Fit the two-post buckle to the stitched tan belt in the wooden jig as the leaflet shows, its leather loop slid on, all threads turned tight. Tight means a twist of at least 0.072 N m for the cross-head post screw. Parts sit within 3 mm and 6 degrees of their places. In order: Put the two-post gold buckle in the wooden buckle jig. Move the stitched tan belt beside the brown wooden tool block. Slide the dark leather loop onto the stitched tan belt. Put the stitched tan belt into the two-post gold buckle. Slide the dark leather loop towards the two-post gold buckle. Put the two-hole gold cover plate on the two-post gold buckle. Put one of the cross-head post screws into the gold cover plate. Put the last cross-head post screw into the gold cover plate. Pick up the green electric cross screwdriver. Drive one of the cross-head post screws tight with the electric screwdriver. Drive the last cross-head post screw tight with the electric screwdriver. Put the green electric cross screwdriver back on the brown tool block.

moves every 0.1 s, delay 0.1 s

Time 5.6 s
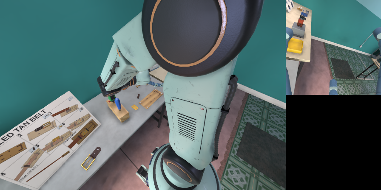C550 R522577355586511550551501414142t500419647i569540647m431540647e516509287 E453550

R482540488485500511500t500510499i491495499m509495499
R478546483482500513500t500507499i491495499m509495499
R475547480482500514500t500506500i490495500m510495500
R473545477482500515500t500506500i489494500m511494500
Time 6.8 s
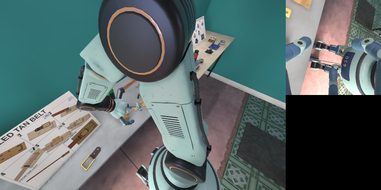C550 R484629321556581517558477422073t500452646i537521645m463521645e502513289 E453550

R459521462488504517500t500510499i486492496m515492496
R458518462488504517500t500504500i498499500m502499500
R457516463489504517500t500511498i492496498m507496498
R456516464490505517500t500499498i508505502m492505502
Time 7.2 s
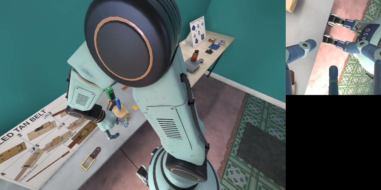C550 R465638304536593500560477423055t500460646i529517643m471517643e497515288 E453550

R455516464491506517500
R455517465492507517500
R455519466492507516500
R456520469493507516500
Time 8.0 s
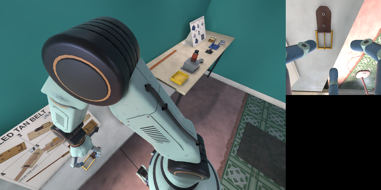C550 R428654277492598481552488416067t500459644i536521644m465521644e482523285 E453550

R490507495499503505500
R495503498
hold
hold
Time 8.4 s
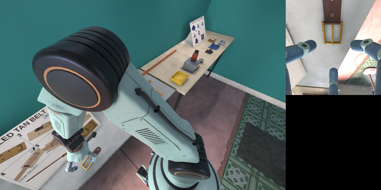C550 R424656275486597480550490414067t500459644i536521644m465521644e481524285 E453550

hold
R500506500
R499514500
R498520499499500500500
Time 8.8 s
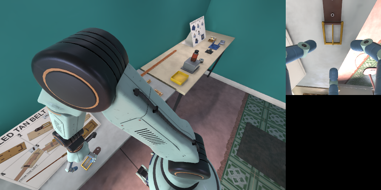C550 R423660275486597480550489414067t500459644i536521644m465521644e479526285 E453550

R498522499
R499518500
R499511500
R500505500
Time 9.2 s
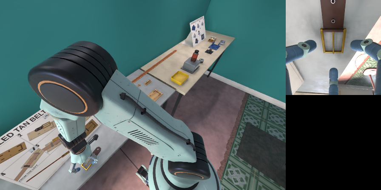C550 R423667275486597479550489414067t500459644i536521644m465521644e473531286 E453550

R500501500
hold
R500500500500499500500
hold
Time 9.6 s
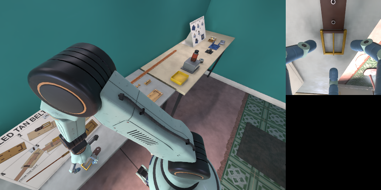C550 R423667275486597479550489414067t500459644i536521644m465521644e473531286 E453550

hold
hold
R500502500
R500504500
R500505501
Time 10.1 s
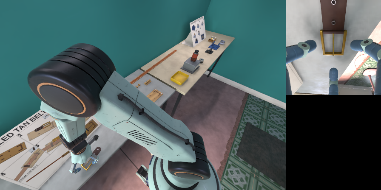C550 R423668275486597479551489415067t500459644i536521644m465521644e473532286 E453550

R500505501
R500505500
R500505500
R500505500
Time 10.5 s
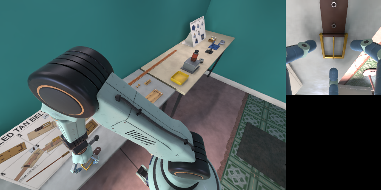C550 R423670275486597479551489415067t500459644i536521644m465521644e471533287 E453550

R500505500
R500505500
R500505500
R500500500
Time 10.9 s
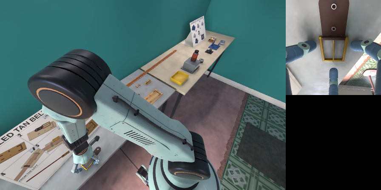C550 R423672275486597479551489415066t500459644i535521643m465521644e470534287 E453550

Ri501499500
hold
hold
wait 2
R499504499t500502497i496497494m503498494
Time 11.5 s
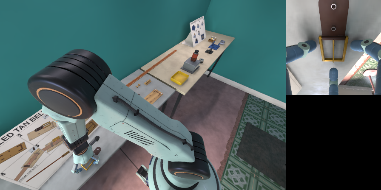C550 R423672275486597479551489415066t500459644i536521643m465521644e470534287 E453550

R498509498t500508493i490494489m509494488
R498510498t500512489i489494490m509494489
R499508497500500500500t500512492i499499499m508495494
Rt500505499i504502504m503498498
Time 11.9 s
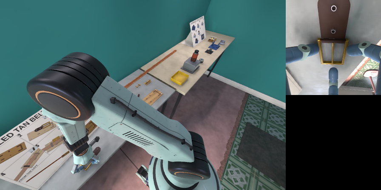C550 R422674275485597480551490414048t500467635i528518634m474515633e469536287 E453550

Rt500498505i499497499
Rt500498505i494494496m504498497
Rm504498498
Rt500502500i492494495m506497498
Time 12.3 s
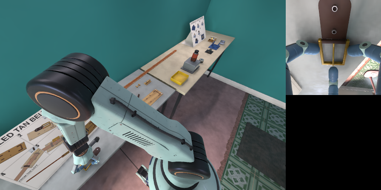C550 R422674275485597480551490414046t500466638i527518634m478513631e468536286 E453550

Rt500504498m505497499
R500504499t500505497i492493496m504497499
R500504499499500499500
Rt500506498i493491496m503498499
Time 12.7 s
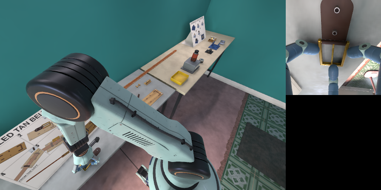C550 R422674275485597480550490414041t500466636i525519633m483510630e468536286 E453550

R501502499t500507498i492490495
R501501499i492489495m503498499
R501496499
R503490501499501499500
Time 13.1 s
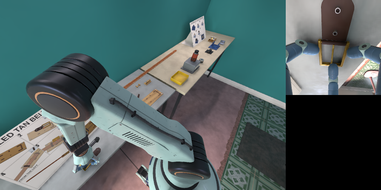C550 R422674275486597480551490414039t500465636i525519633m486508629e469535286 E453550

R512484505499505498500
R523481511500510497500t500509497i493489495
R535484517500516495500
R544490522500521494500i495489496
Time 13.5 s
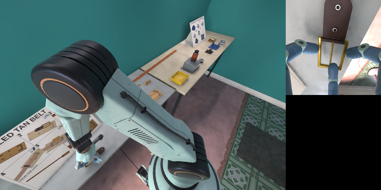C550 R434666280487597482533487407038t500465637i524518633m486508629e477528288 E453550

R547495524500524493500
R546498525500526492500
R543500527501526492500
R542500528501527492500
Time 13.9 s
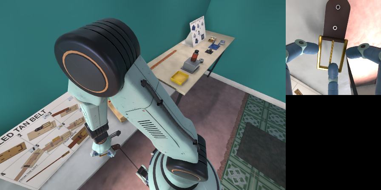C550 R451665290490598485499485401038t500464637i524517633m486508629e486522293 E453550

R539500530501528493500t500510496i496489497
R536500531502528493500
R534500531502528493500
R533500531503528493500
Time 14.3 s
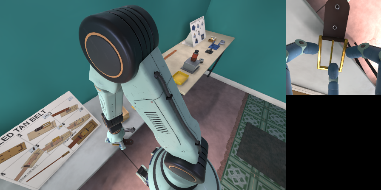C550 R467665303494599490457488410038t500464637i525517634m487508629e493520299 E453550

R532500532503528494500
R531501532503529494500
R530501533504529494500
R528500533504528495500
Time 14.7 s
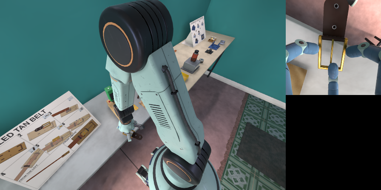C550 R481665317499600495423496436039t500465637i526517634m486508629e499519304 E453550

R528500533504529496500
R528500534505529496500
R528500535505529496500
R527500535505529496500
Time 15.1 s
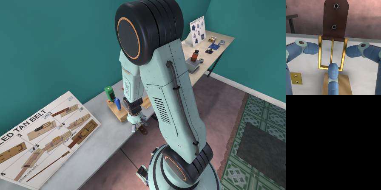C550 R493665331503600500403503474039t500465637i526517634m486507629e504519309 E453550

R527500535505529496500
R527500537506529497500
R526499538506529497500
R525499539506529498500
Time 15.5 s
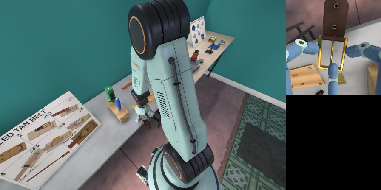C550 R505665346508600505402507518039t500465637i526517634m486507629e509521316 E453550

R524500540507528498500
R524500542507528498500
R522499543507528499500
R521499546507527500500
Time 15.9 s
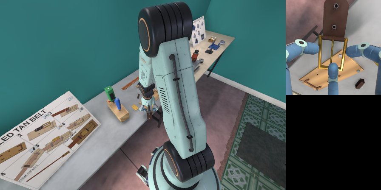C550 R515664364512599509418505557039t500465637i526517634m486507629e513524322 E453550

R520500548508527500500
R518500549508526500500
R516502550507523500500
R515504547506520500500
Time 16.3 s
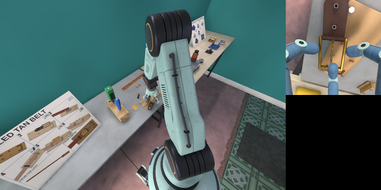C550 R524665388516598514448496586039t500465637i526517634m486507629e517530331 E453550

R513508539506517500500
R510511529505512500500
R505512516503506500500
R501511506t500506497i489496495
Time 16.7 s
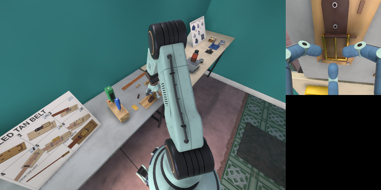C550 R527669398518597516462492592028t500473634i521508631m486507629e519537339 E453550

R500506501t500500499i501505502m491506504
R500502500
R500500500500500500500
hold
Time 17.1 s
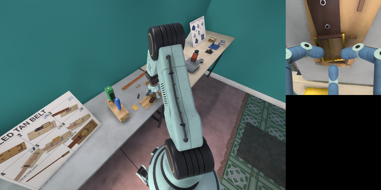C550 R527670398518597517462491592035t500474633i521512632m479513632e518538340 E453550

hold
R500497500500499500500t500494500i507504501m494504501
R500494500500498499500t500491506i512507510m488507510
R500492499499495498500t500487511m489506510
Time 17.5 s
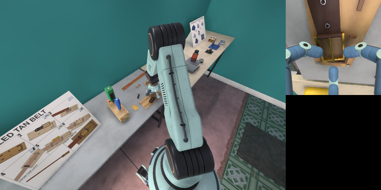C550 R527669398519597517461492592047t500469634i527516635m473516635e518537339 E453550

R499492498498493497500i509505509m491505509
R499492498498493498500t500495505
R500492498499495498500t500498501
R500494499t500498500
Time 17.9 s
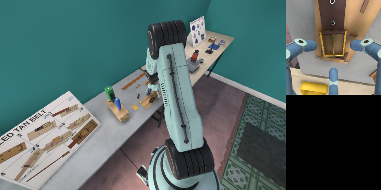C550 R527665397521596517452495587067t500460644i536521644m464521644e518535337 E453550

R499497499500499500500t500500499
Rt500499500
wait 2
R501501500
R501503500
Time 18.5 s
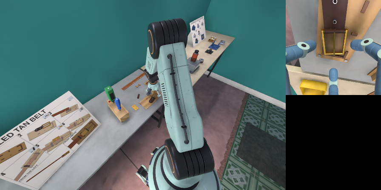C550 R527665397520597517451495587068t500458644i536521644m464521644e518535336 E453550

R501505500500501499500
R500506500
R500506500
R500505500
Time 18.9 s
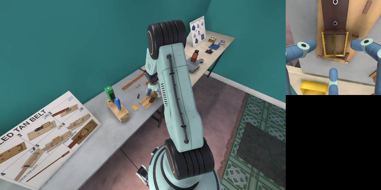C550 R527667397521596516452496588068t500458644i536521644m464521644e518536338 E453550

R500504500
R500505500
R500505500
R500500500
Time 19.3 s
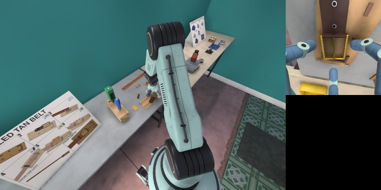C550 R527669397521596517452495588067t500458644i535521644m464521644e517537339 E453550

hold
Ri501500500
hold
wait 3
R501500501500500501500
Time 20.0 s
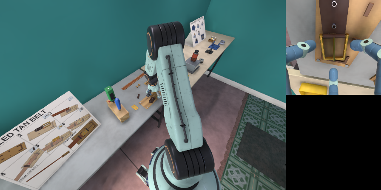C550 R527669397521596516452496588067t500458644i536521644m464521644e518537338 E453550

R501501504501500502500
R501501505502500503500
R501502502
R501503500
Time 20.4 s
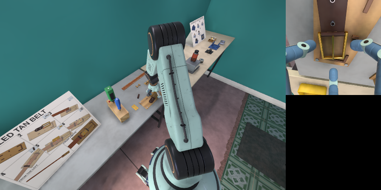C550 R528669399518597518452493587067t500458644i536521644m464521644e519537339 E453550

R500504500
R500503500
R500500500
hold
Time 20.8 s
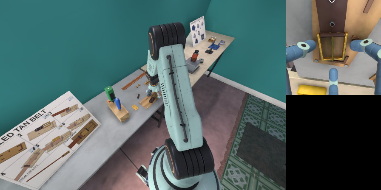C550 R528670399518597518452492587067t500458644i535520643m464521644e519538339 E453550

hold
R500500500
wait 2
R501505501t500506496i490494490m510494489
R502509502t500512490i490494489
R502509502t500512490i491495491m509494491
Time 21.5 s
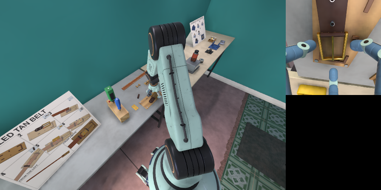C550 R528672399518597518452493587052t500464640i528516637m472516636e519539340 E453550

R501505501t500508495i502501501m498501501
Rt500503502i499497502m500500502
R500501500t500501504i495494501m504498501
Rt500503502i492492498m508495497
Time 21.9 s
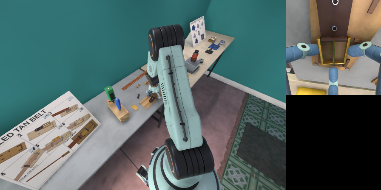C550 R528672399518597518452492587050t500466638i528519636m472516636e519539341 E453550

Rt500504501m507496498
Rt500509495i489490491m508495492
Rt500510491i490490491
hold
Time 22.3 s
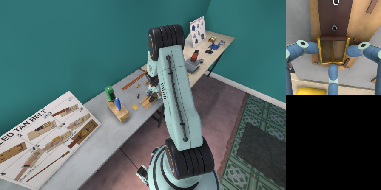C550 R528672399518597518452493587041t500466637i524519634m483510629e519540341 E453550

Ri493489494m501500499
hold
R500499500
R500498500500501500500t500508498i493487494
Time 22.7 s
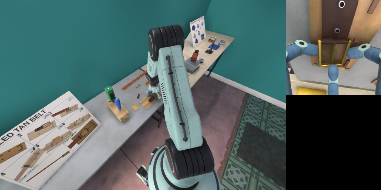C550 R528673399518597518452493587040t500467634i524519633m484510628e519540341 E453550

R500497501500504500500
R499496503500506500500
R498497503500505500500
R498499503500504500500
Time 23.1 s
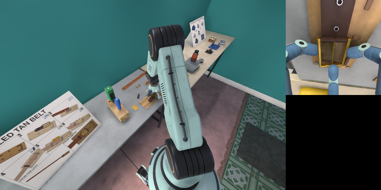C550 R528671400519597517458493590040t500466635i525519634m484510628e518540341 E453550

R499500503
R499500503500501500500
hold
hold
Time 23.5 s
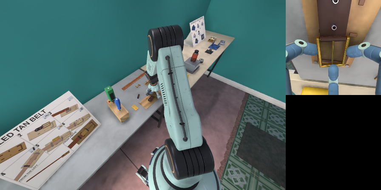C550 R528671401520597516460493591041t500465635i526517634m484510628e518540341 E453550

R499500501500501500500
R498502502500505500500
R498504503500508500500
R500500500500500500500
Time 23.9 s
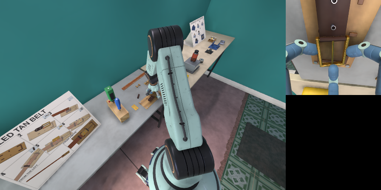C550 R528672401520597515464493593041t500464635i527516633m484510628e518541342 E453550

hold
hold
R499500501i492489494
hold
